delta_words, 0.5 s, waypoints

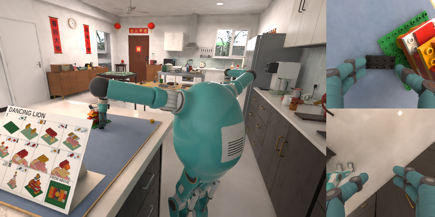R 609 382 1593, 1 100 -1, 86 -1 50, 45, tips 0 -32 146, 12 30 146, -12 31 147. L -396 453 1049, -19 98 10, -44 -18 88, 53, tips 0 36 145, 12 -34 147, -12 -35 147. Base. Camera 502, 1 31 95, 100 -4 0

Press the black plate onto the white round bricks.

R right 0 close 1t500500500i500500500m500500500 L left 2 down 11 away 1 tipaway 0 close 15t500491500i500509500m500503499 B500500500
